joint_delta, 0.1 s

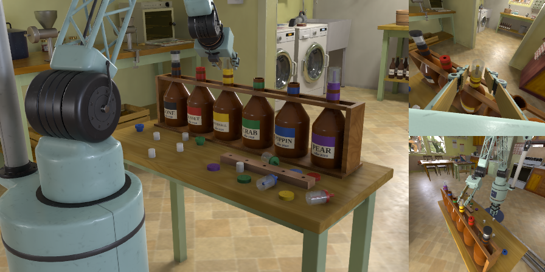R joints -19 33 123 -12 -36 6, 879 329 316, 77 39 -51, 45 -89 0, 50. Torso joints 148. Camera -403 -779 586, 68 66 -32, 69 -73 -3

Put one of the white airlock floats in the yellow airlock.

R500498499500505500500
